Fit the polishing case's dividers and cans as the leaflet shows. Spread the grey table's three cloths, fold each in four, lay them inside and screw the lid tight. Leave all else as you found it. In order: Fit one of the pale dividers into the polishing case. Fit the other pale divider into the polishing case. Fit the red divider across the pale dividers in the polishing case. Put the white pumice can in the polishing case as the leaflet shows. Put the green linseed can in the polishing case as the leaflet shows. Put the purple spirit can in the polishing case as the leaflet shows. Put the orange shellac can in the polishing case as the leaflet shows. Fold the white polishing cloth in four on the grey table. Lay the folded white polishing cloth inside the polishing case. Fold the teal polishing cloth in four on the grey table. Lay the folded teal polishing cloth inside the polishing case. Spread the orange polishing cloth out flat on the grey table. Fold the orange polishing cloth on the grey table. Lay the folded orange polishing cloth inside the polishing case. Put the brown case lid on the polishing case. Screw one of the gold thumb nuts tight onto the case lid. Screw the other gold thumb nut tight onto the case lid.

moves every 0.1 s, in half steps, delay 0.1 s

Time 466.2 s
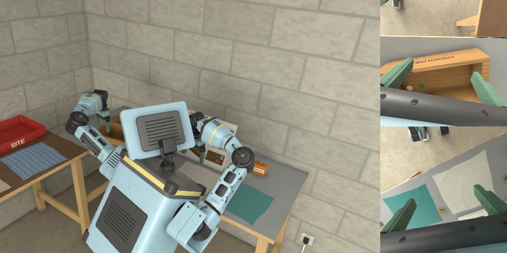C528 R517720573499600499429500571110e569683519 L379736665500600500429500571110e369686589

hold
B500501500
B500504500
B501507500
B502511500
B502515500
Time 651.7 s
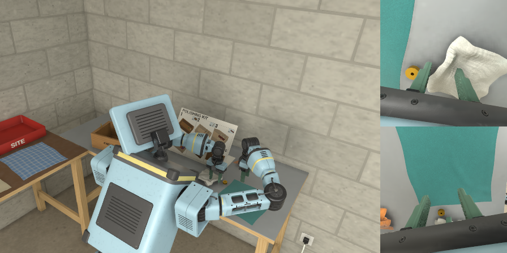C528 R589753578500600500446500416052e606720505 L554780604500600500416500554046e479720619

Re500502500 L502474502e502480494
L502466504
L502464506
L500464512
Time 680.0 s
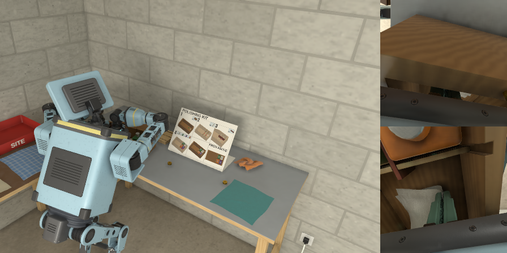C528 R394774682495600502462500408003e470714655 L374775691524597489539501592003e285729702

hold
R500500500500500500504 L500500500502498500510
R500500500500500500512 L500500500502498500512
hold
R502498500500500500510 L502498500500500500510
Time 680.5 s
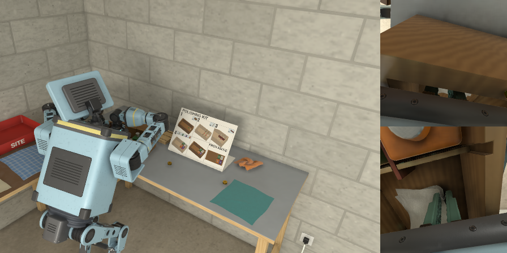C528 R394774681495600502462500408015e470714655 L374775691524597490538500593015e285729702

hold
R500498500500500500505 L502498500500500500505
R500492500 L500492500
R500484500 L500484502
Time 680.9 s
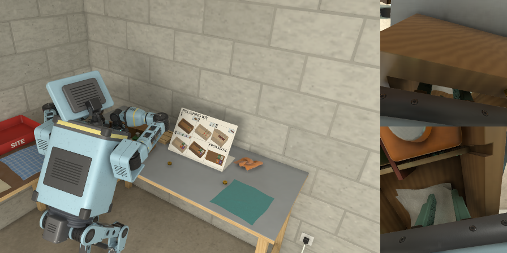C528 R395774681495600502462500408030e470714655 L375775691524597490538500593030e285728702

R500476502 L502476502e500480500
R502472502 L502472502
R502470502 L502470502
R502468504500500500503 L500468502500500500503
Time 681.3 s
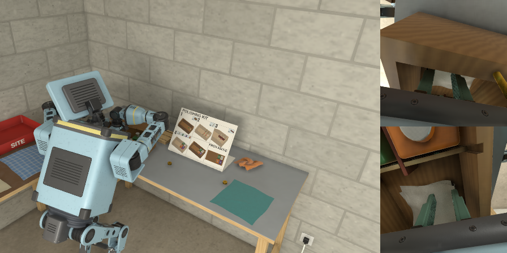C528 R395768682495600502462500408030e471711654 L375768691524597490538500593030e285725702

R504464504e498476494 L500464504
R506462504500500500505 L500462506500500500503
R510458504 L502458510
R514456506500500500504 L500456512500500500505
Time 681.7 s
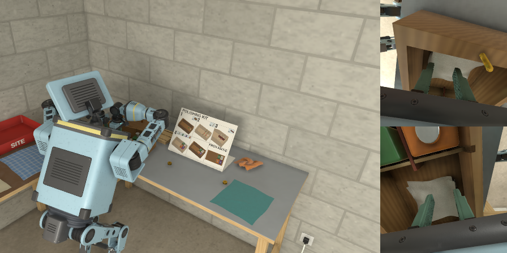C528 R396759683495600502462500408037e471706652 L375760693524597490538500593036e286721702

R516454506 L500454512
R514454506500500500505 L500452514500500500505
R516454506 L500454514
R516454506500500500503 L500456512500500500503
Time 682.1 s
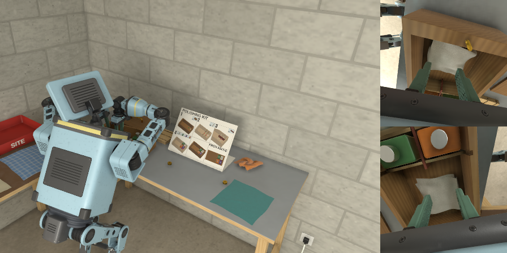C528 R399750684495600502462500408046e472703650 L375751696524597490537500593046e287717702

R514458506e500476490 L500458510e506478498
R510464506 L500464510e506480498
R506478504 L500478506e500488498
R502492500 L500490504
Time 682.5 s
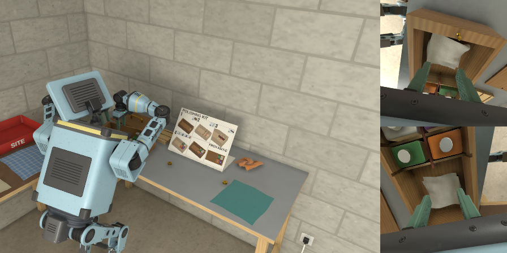C528 R402742686495600503462500408049e473699649 L375742698524597490538500593049e288713702

R502498500
hold
hold
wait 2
B500498500
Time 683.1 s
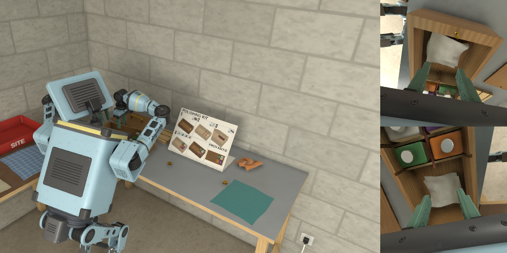C528 R402741686495600503462500408049e473699648 L375742698524597490538500593049e289713702

B499496499
B499494499
B499492499
B499491499
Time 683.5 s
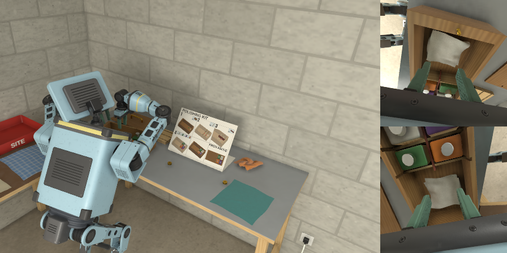C528 R405741684495600503462500408049e475699647 L378742697524597490538500593049e291713701

B498489498
B498487498
B498485498
B497483498
